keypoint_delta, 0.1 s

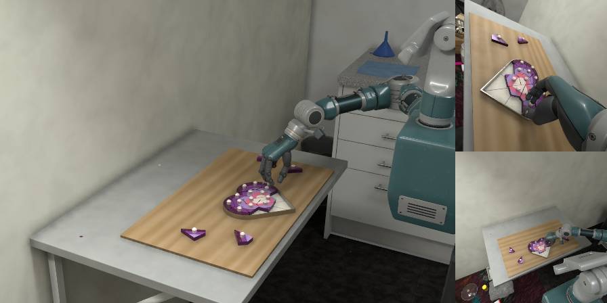R 159 784 1556, -1 100 -3, -93 -2 -36, 13, tips 16 34 123, 24 63 125, 6 62 124, -10 40 65, -21 39 58. Base. Camera 849, 1 41 91, 100 -2 0

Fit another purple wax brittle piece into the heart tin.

R524501555496499500504500504t500503500i500498500m500498500r500500498l500500499 B500500500
